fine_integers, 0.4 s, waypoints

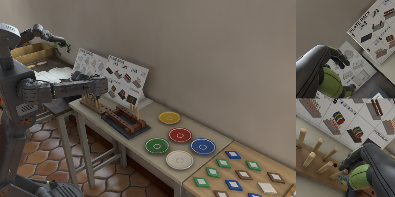R 474 -47 105, 0 1 -100, 100 -7 -1, 4, tips 16 37 125, 24 56 126, 7 56 126, -10 40 61, -21 40 55. L 480 290 346, 17 -5 -98, -95 25 -18, 44, tips 15 -17 124, 24 -76 126, 6 -76 125, -10 -40 66, -22 -39 59. Base. Camera -357 -1463 998, 59 64 -49, 72 -69 -3
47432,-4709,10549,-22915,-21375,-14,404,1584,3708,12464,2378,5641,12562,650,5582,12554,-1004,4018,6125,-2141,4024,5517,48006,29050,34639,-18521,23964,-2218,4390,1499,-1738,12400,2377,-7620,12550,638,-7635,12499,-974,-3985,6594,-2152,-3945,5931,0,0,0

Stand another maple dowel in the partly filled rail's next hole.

48371,-7381,15583,-22908,-21376,-20,0,1584,4317,12365,2347,5366,12458,652,5209,12461,-1010,4062,6062,-2045,3980,5560,47999,29089,34636,-18514,23954,-2205,4399,1495,-1763,12398,2374,-7643,12464,636,-7641,12495,-977,-3977,6594,-2078,-3895,5954,9,-24,0
